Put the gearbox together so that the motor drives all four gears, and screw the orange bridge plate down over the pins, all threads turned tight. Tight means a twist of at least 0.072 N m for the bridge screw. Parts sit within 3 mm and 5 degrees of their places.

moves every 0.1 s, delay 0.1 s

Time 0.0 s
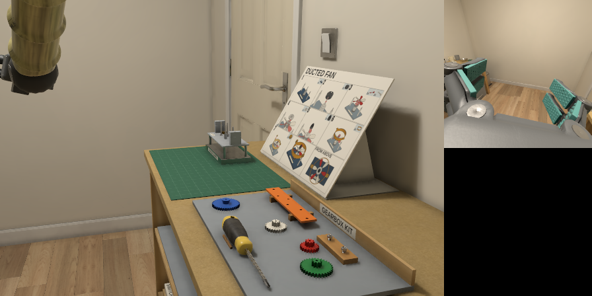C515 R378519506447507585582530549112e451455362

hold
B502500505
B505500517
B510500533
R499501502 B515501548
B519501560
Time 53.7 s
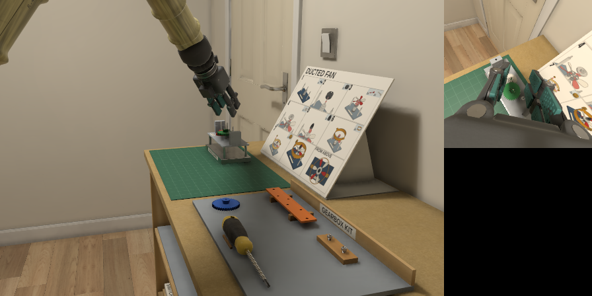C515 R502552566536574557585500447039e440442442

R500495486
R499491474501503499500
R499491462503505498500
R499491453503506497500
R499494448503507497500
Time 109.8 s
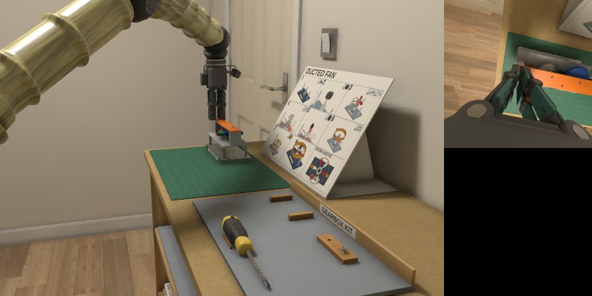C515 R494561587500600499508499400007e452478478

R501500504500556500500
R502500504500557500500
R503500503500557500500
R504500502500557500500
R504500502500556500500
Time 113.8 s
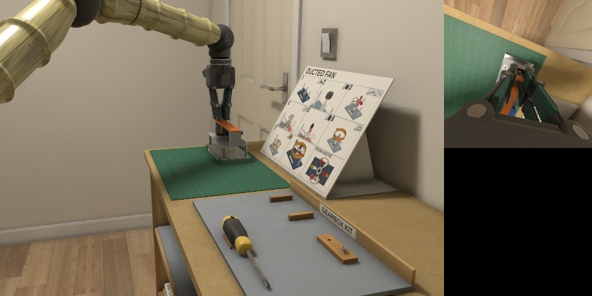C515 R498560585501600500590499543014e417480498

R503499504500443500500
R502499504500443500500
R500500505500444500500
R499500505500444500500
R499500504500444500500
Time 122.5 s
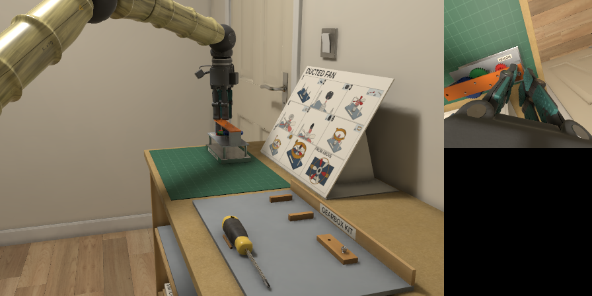C515 R499561587500600500525500597015e428478492

R499500504500444500500
R498501505500444500500
R497500504500444500500
R496499503500444500500
R495499502500444500500
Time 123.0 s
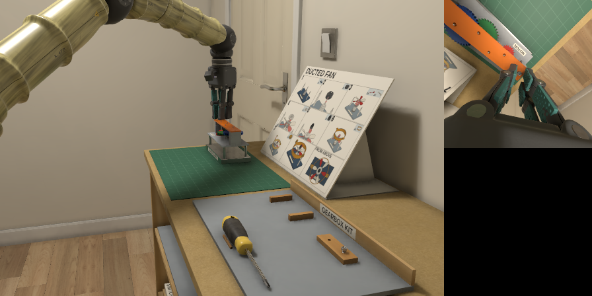C515 R498561590499600500428499570015e437479488

R495500502500445500500
R495500500500445500500
R495500499500444500500
R496499498501444500500
R496500498500444500500
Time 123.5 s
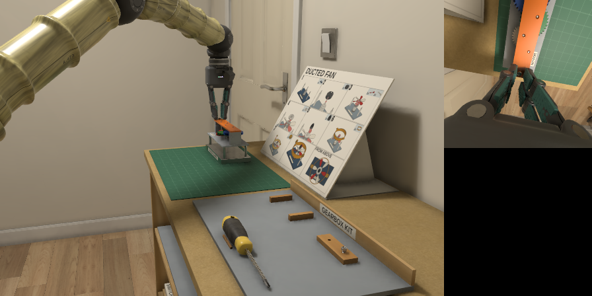C515 R496561590499600499404499473015e444479484

R496499497500444500500
R496500496500444500500
R498499495500445500500
R499499495500445500500
R500500496500444500500
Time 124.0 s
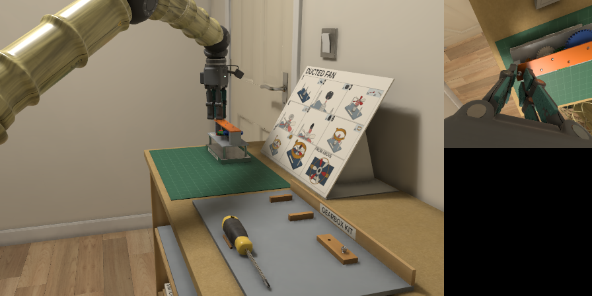C515 R494561588500600499475499403015e452479478

R501501496500444500500
R502501496500444500500
R502501496500449500500
R501501497500461500500
R501500499500475500500
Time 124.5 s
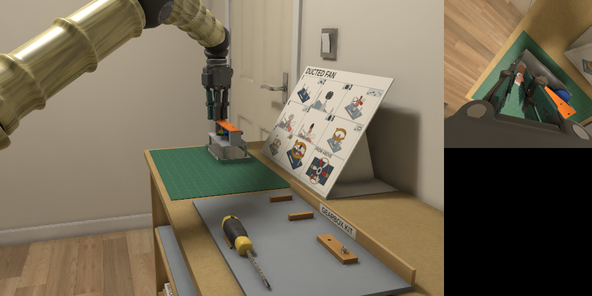C515 R495561586501600499569499428015e460482473

R500500500500488500500
hold
hold
hold
hold
R500499500500500500484
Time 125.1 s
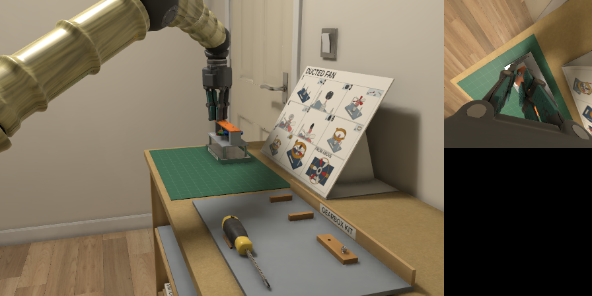C515 R495561586501600500584499446015e462483472

hold
hold
hold
R499500500500505500500
R498500501500521500500
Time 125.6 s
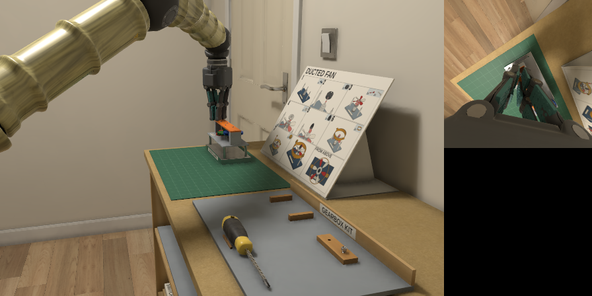C515 R495561586500600500584499445007e462483472

R497500502500537500500
R497500503500547500500
R497500504500553500500
R498500504500556500500
R499500504500556500500
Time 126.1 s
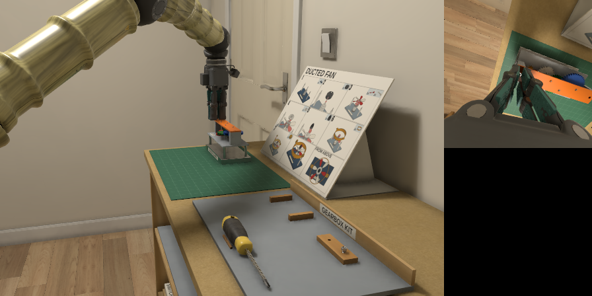C515 R494561587500600500521500402007e456480475

R500500504500556500500
R501500504500556500500
R502500504500556500500
R502500504500556500500
R503500503500556500500
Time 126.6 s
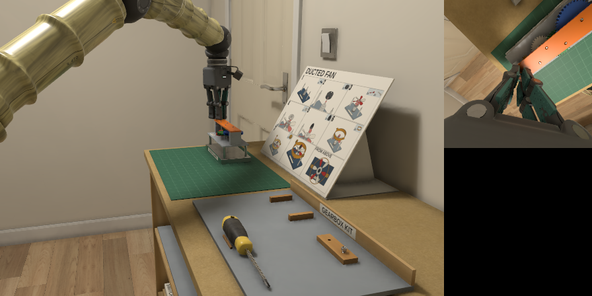C515 R495561589499600500425499433007e447479481

R504500502500556500500
R504500501500556500500
R504500500500555500500
R504500499499555500500
R504500499499556500500
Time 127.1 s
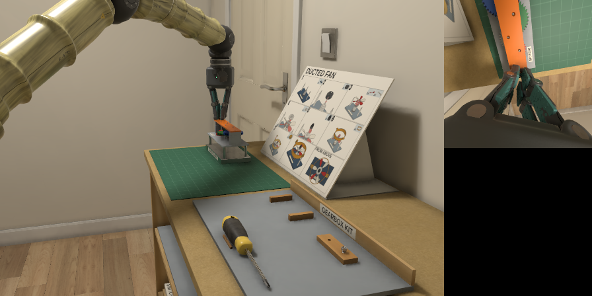C515 R497561590499600501405499531007e440479486

R504500498500556500500
R503500497500556499500
R502500496499556499500
R501500496499556499500
R501500496500556500500
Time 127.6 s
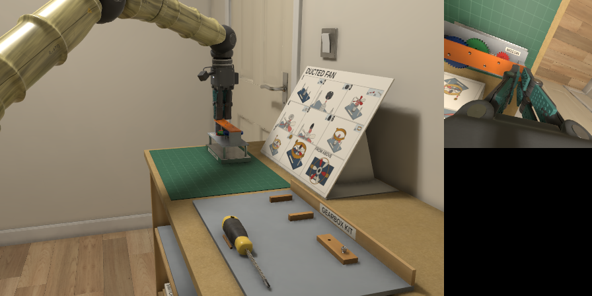C515 R499561588499600501479499598007e432479490

R500500496500556500500
R499500496499556500500
R498500496499556500500
R497500496499556500500
R497500497500556500500
